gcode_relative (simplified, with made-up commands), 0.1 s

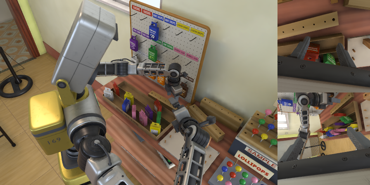R 405 -125 355, 23 85 -47, 26 -52 -81, 110. L 551 135 132, 6 1 -100, 0 -100 -1, 66. Base. Camera 62 -569 1002, 26 66 -70, 92 -38 -1

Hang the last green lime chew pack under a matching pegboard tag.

T2 G91 G1 X-20.2 Y-9.2 Z3.4 A0.8 B6.1 C-6.4 S66.5
